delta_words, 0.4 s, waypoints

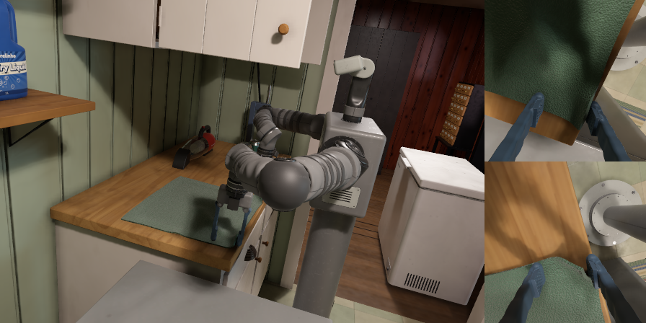R 132 554 1279, -5 100 2, 91 5 -42, 62. L 28 553 914, -6 100 1, 100 6 -8, 62. Camera 579, 4 32 95, 99 -14 0

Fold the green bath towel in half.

R right 26 up 21 away 11 tipnear 2 ccw 6 tipright 5 L right 9 up 21 near 24 tipnear 1 cw 7 tipright 6
